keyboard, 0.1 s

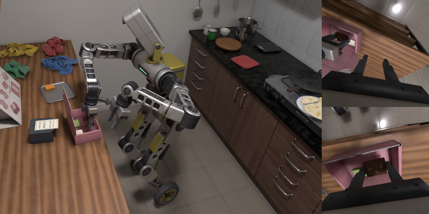R -300 1057 1222, -14 99 -6, 42 0 -91, 57. L -155 935 1080, -39 92 -7, 48 14 -87, 44. Base. Camera 1141, 5 60 79, 100 -8 0

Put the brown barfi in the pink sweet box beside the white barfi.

R> d1 f20 x4
